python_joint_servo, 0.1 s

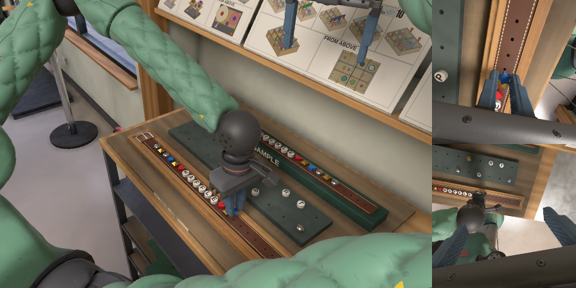R joints 4 134 29 106 142 -101 32, 509 -389 460, 0 0 -100, 0 -100 0, 110. L joints 128 -1 -105 112 -58 64 -13, 455 -270 74, 0 0 -100, -92 40 0, 18. Torso joints 489. Camera -80 -501 683, 71 37 -59, 47 -88 1
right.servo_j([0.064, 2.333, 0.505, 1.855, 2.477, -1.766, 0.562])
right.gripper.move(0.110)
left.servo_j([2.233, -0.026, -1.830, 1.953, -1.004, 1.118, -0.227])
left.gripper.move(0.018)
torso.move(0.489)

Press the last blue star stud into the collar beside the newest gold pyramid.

left.servo_j([2.223, -0.034, -1.843, 1.958, -1.019, 1.104, -0.218])
left.gripper.move(0.000)
